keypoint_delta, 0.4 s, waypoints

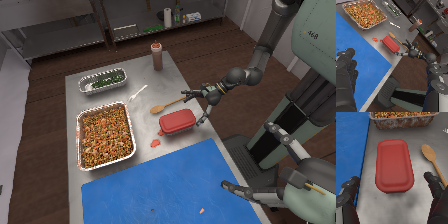R 89 662 476, -74 62 -27, -34 1 94, 122, tips 0 -71 145, 23 102 129, 0 69 147, -23 102 129. L 161 354 131, -43 60 67, 54 -43 72, 126, tips 0 76 145, 23 -74 147, 0 -74 147, -23 -74 147. Camera 772, -3 81 58, 100 4 0

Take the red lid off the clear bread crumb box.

R496512500502500496499499504t500501500i500501501m500500500r500501501 L500500500500500501500500501
